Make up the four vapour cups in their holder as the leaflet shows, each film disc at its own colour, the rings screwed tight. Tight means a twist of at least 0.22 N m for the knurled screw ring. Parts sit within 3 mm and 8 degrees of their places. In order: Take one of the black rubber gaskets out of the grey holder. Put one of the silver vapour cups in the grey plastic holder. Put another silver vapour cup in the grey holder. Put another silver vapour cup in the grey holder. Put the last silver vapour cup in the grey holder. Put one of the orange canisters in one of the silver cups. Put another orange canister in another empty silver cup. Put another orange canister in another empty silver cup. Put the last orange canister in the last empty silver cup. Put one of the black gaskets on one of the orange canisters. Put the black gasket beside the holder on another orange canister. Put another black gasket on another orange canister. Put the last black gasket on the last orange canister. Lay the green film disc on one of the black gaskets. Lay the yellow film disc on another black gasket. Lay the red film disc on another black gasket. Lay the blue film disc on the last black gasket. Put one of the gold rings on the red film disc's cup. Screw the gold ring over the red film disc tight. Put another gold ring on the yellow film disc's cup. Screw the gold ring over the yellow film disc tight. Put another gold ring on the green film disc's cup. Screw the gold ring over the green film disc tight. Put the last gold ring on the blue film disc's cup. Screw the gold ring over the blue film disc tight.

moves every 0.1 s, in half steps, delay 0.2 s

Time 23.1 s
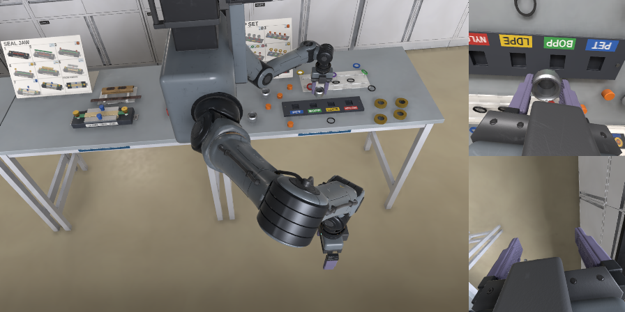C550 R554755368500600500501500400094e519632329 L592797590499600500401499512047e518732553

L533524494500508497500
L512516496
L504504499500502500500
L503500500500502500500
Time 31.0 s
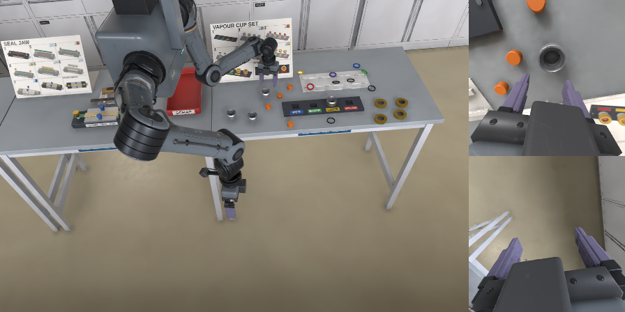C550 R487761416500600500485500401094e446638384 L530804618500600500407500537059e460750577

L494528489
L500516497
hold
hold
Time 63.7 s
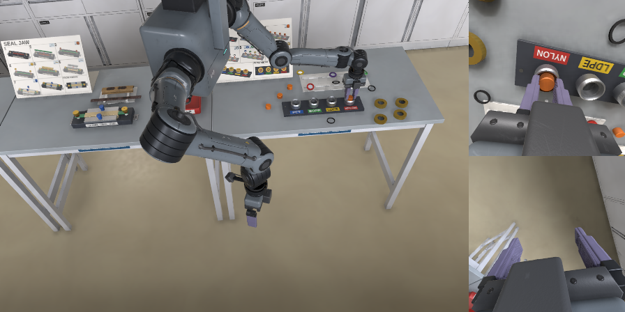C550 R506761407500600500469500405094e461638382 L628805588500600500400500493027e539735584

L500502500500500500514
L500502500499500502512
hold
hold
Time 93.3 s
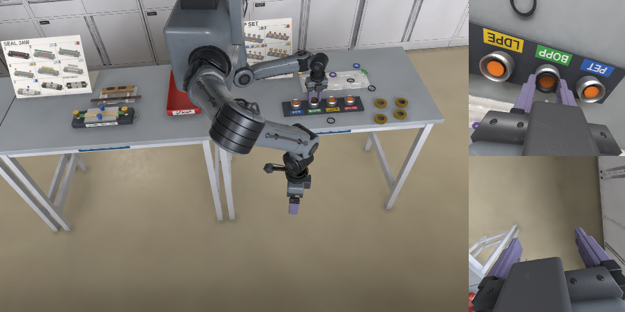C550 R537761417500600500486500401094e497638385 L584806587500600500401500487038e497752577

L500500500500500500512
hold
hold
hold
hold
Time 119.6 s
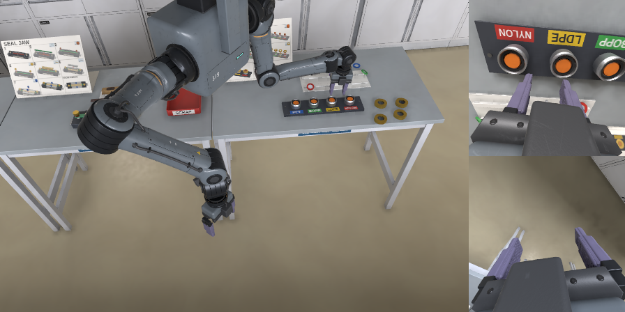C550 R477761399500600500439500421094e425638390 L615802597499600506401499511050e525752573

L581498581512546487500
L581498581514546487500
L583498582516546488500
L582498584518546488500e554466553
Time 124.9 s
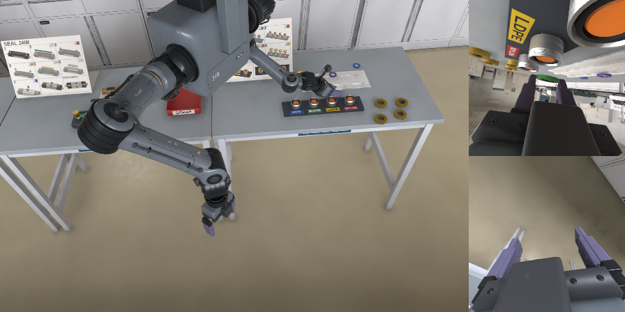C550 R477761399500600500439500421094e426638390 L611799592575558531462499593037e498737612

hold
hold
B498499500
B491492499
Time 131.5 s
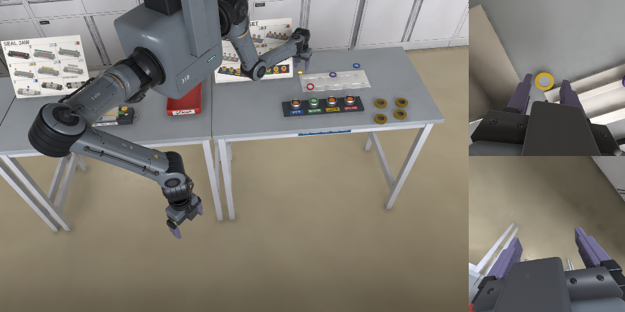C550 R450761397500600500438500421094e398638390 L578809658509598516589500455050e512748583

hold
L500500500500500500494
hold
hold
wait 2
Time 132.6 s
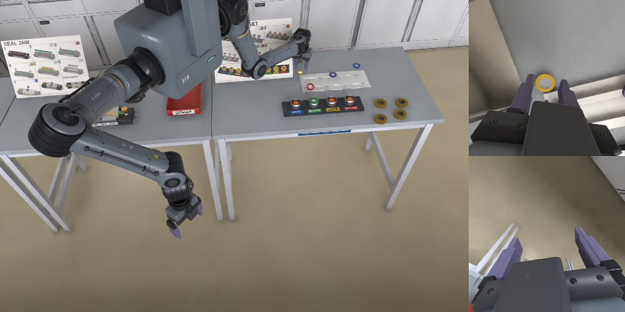C550 R450761397500600500438500421094e399638390 L578810658507598516592500460044e512748584

L499520498500506500500
hold
L499502502
hold
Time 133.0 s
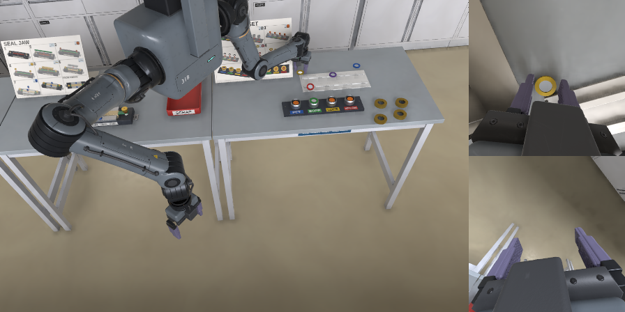C550 R450761397500600500438500421094e399638390 L577815657508598516589500455044e513748583

hold
L500500500
hold
L500500500500502500489
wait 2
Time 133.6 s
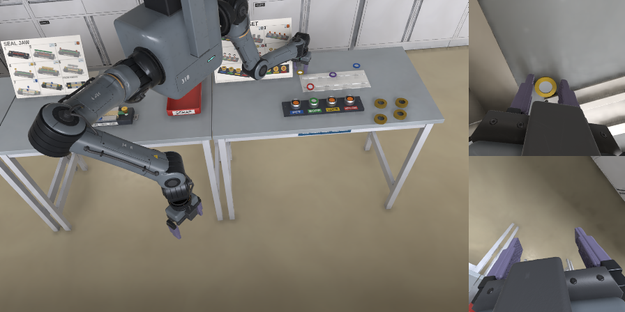C550 R450761397500600500438500421094e399638390 L577815658508598516589500455044e513748583

hold
hold
hold
L501490498500500500495
L501470496
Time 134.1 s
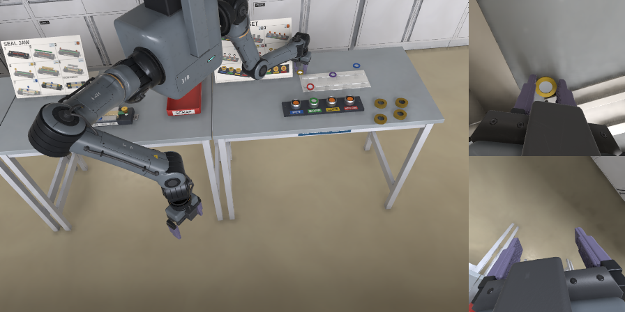C550 R450761397500600500438500421094e399638390 L577815658508598516589500455037e513748583

L507452481
L517440459
L526448436
L532468420
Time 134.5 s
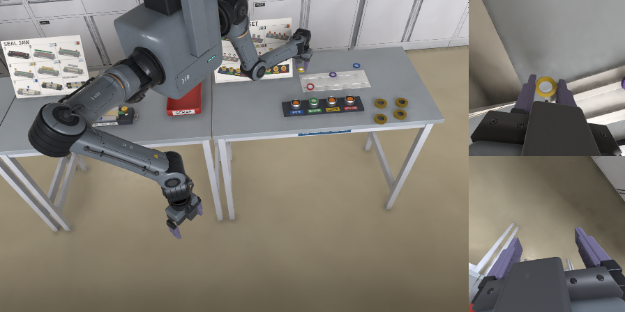C550 R450761398500600500438500421094e399638390 L579807655508598516589500455037e511748583

L536486412
L537496409
L537500409
L537502410
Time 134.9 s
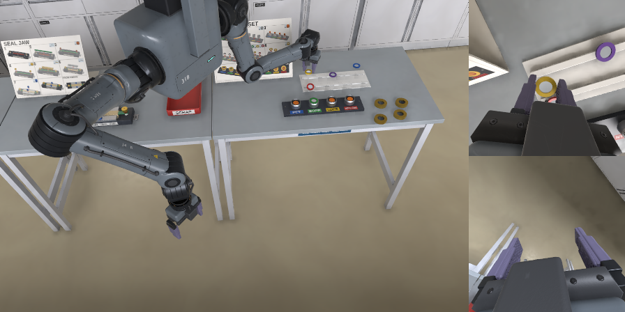C550 R450761397500600500438500421094e399638390 L586801637508598517589500455037e507750581

L537500410
L537498410
L537500410
L539500411
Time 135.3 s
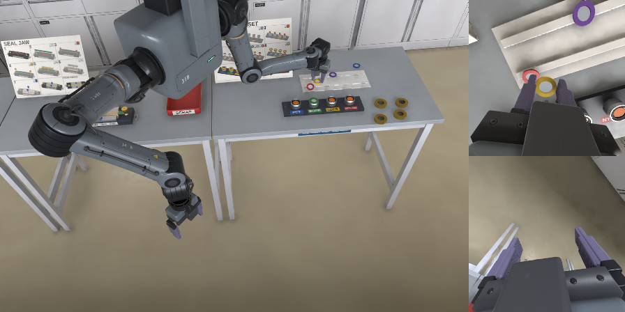C550 R450761397500600500438500421094e399638390 L594801617508598517589500455037e506750580

L536500412
L535500418
L527500433
L519500451
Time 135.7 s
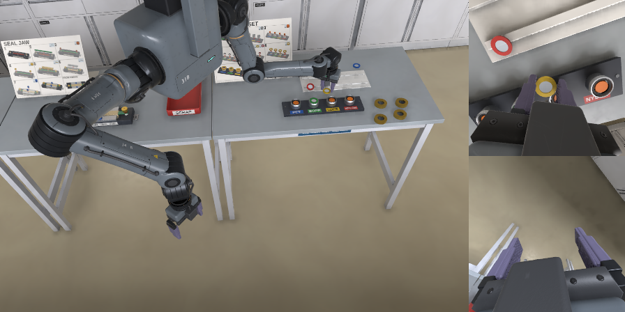C550 R450761397500600500438500421094e399638390 L603801598508598517589500455037e511749579

L512500472
L505500489
hold
hold
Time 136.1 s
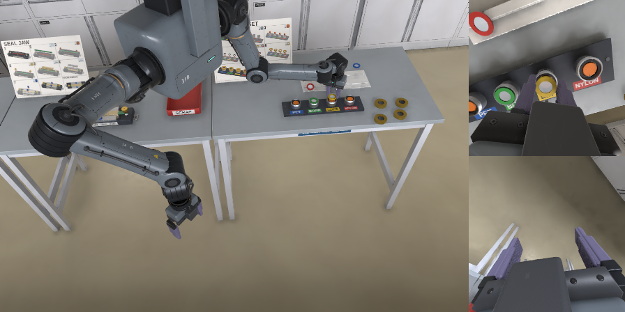C550 R450761397500600500438500421094e399638390 L607801589508598516589500455037e515748577

L500510500
L499520502
L499520502
L499514502
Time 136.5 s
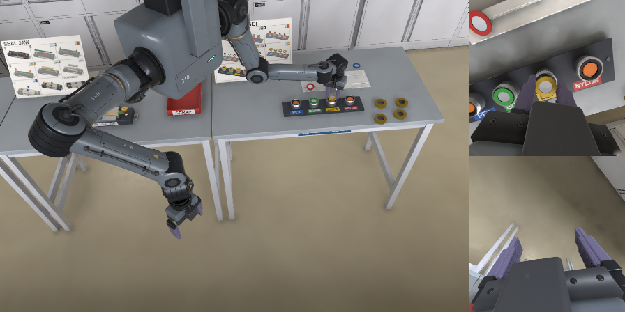C550 R450761397500600500438500421094e399638390 L607802589508598516589500455037e515748577

L500508500
hold
hold
hold
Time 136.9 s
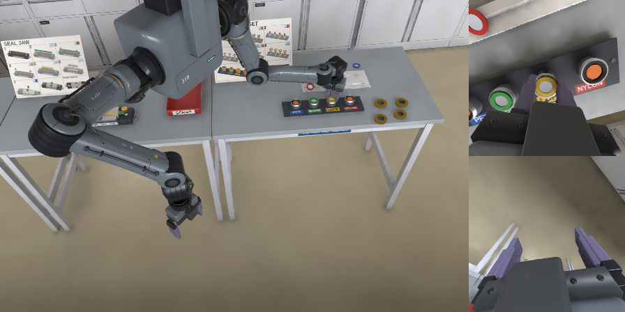C550 R450761397500600500438500421094e399638390 L607805589508598516589500455037e515749575

L500500500500498500514
L500500500500500500513
L500500500500500500500
hold
hold
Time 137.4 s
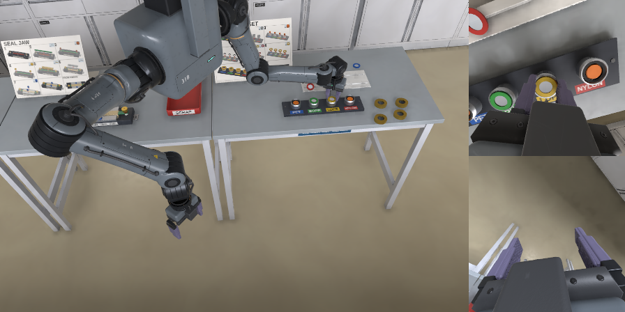C550 R450761397500600500438500421094e399638390 L607805589508598516589500455037e515749575

hold
hold
hold
L495484509499484498500
L486472521498466493500
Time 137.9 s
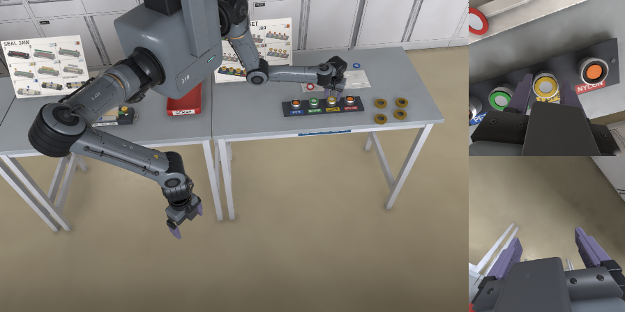C550 R450761397500600500438500421094e399638390 L607805589508598516589500455050e515749575

L470478548496454491500
L453492572495444488500
L444502584493438488500
L444506584493438488500
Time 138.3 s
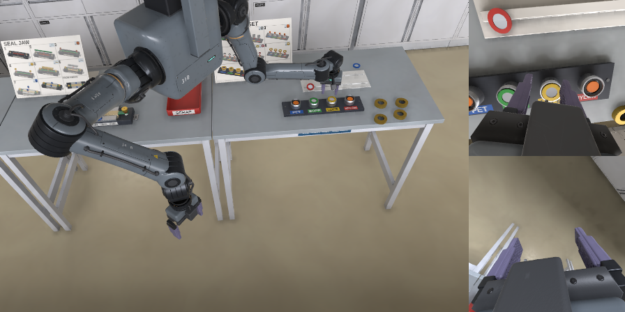C550 R450761397500600500438500421094e399638390 L602801597509598516598494481050e512749578

L449510580493438488500
L456514571493440488500
L467520551494448490500
L482522528496460493500
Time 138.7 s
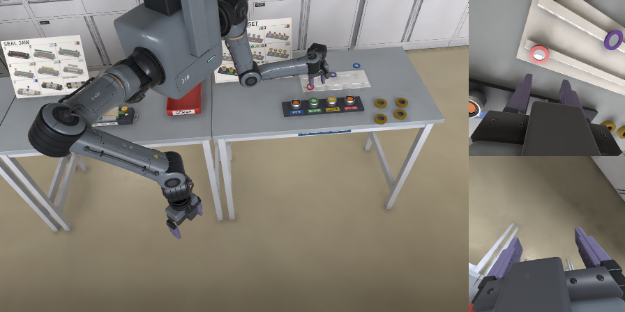C550 R450761397500600500438500421094e399638390 L590802615511598515595485529050e506751575

L493514511499478496500
hold
L499502502
hold
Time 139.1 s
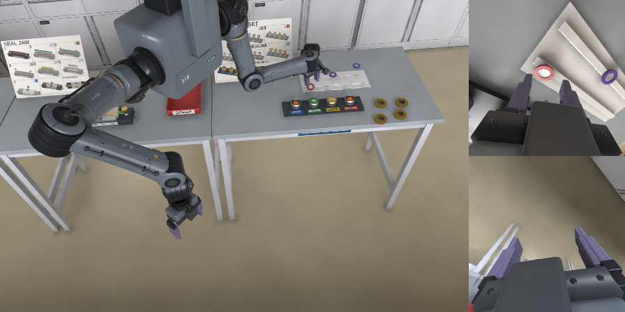C550 R450761397500600500438500421094e399638390 L586806620513598515584481551050e507751568

hold
L498516501509500505500
L497532503518498509500
L497532503520498512500
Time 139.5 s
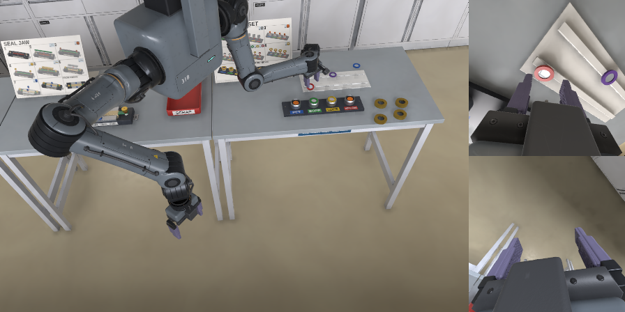C550 R450761397500600500438500421094e399638390 L586806620512598517584481551050e507751568

L499522504518500511500
L497512503512500508500
L498504501
hold
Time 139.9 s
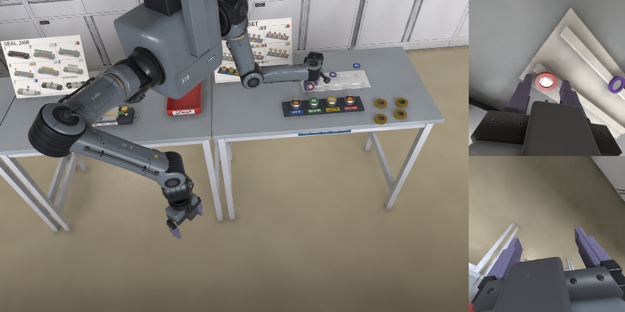C550 R450761397500600500438500421094e399638390 L585813621504595530585481549050e508751572

hold
L500500500500500500484
L500500500
hold
hold
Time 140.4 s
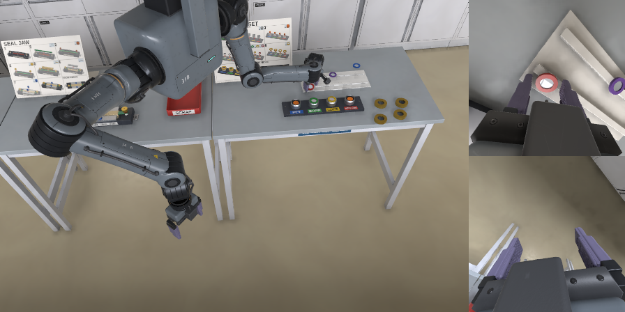C550 R450761397500600500438500421094e399638390 L585813621503595531585481549050e508751573

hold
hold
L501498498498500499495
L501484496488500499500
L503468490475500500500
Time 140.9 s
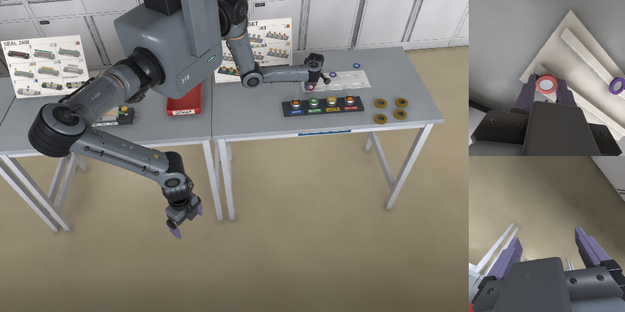C550 R450761397500600500438500421094e399638390 L585813621503595531585481549037e508751573

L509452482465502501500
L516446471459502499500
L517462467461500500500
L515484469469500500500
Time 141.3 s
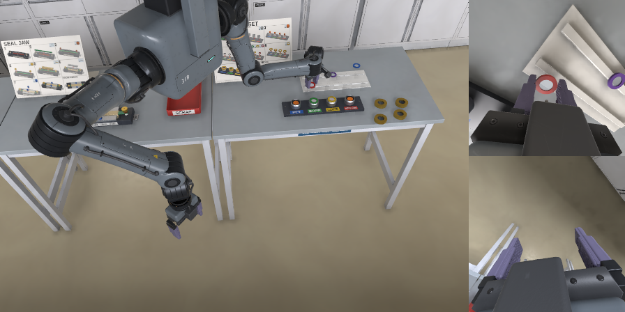C550 R450761397500600500438500421094e399638390 L586806619504599515585489551038e509750576

L510496480484500500500
hold
hold
hold
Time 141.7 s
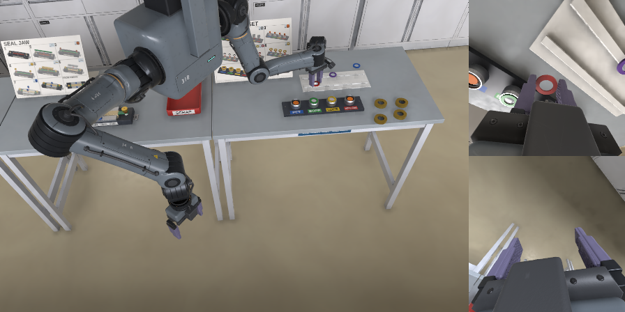C550 R450761397500600500438500421094e399638390 L589801613505600493585499552037e514749577

B501501499
B507507491
L500498500 B518517476
B529527462
B535532454
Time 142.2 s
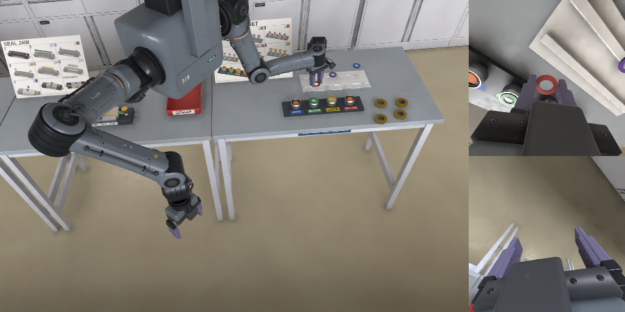C550 R449761398500600500437500422094e399638391 L591802612505600493586499551037e516749576

B534532455
L498502500 B527527464
B515516478
hold
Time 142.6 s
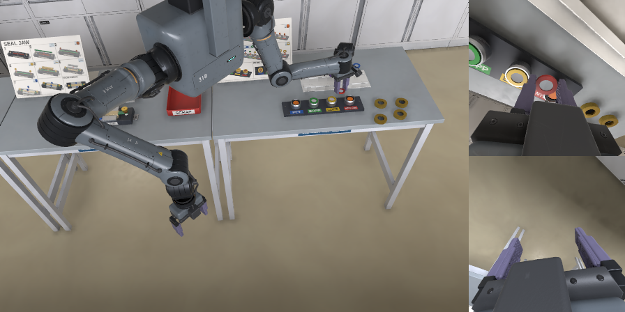C550 R454761399500600500427500432094e402638400 L624801591504600493592499538037e546749567

hold
hold
hold
hold
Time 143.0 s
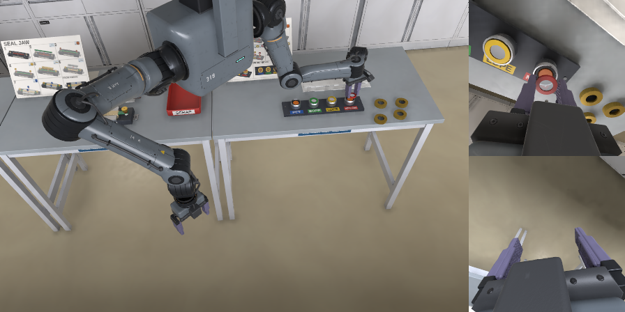C550 R453761400500600500425500434094e402638401 L628801588503600493593499536037e548749566

hold
L496510504504500504500
L495520506507500509500
L495520506507500507500
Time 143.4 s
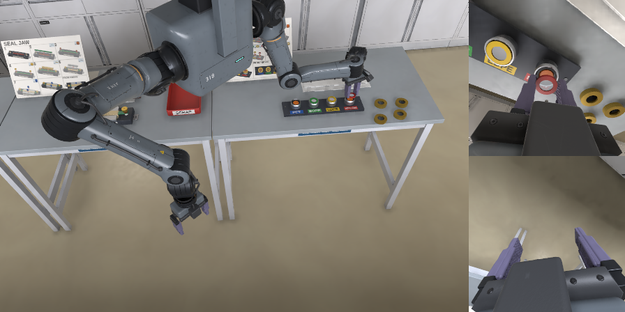C550 R454761400500600500425500433094e402638401 L628801588504600493593499536037e548749566

L498516502
hold
hold
hold
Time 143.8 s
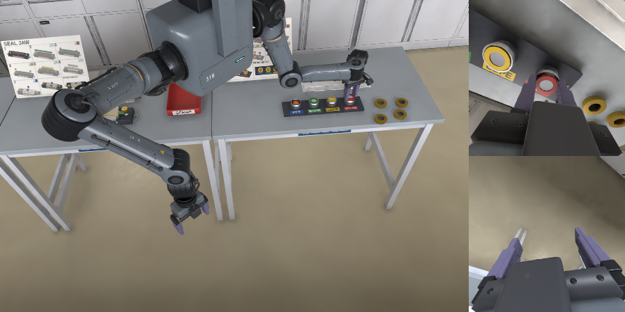C550 R454761400500600500425500433094e402638401 L627805589499600497593502536037e549748566

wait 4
L498500502
hold
hold
hold
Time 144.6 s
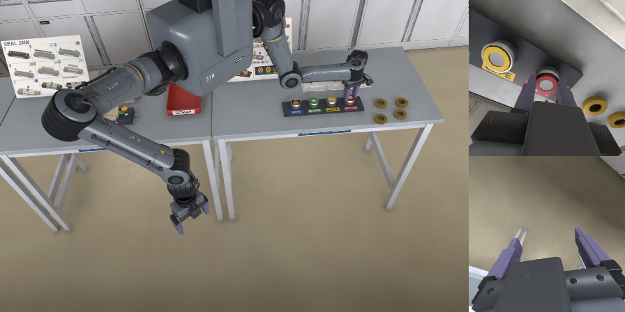C550 R454761400500600500425500433094e402638401 L627805589499600497593502536037e549748566

L502500498
L504500498
hold
hold
hold
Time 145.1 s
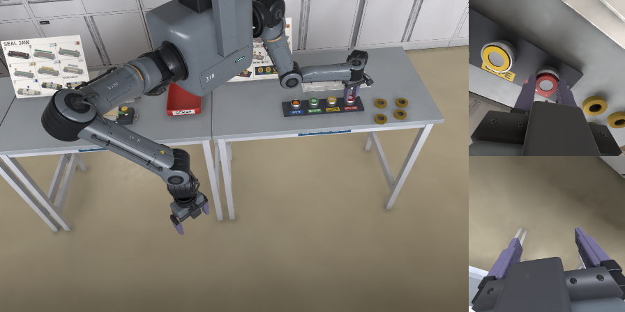C550 R454761400500600500425500433094e402638401 L628805588499600497593502536037e549748566

L498500500
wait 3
L500500500500500500514
L500500500500500500513
hold
hold
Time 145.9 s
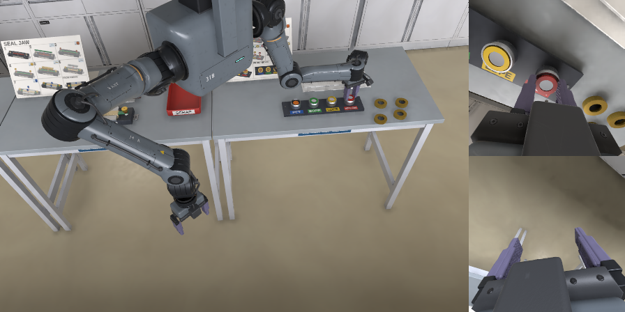C550 R454761400500600500425500433094e402638401 L627805588499600497593502536037e549748566

hold
hold
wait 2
L503486512502504500500
L509470529504510500500
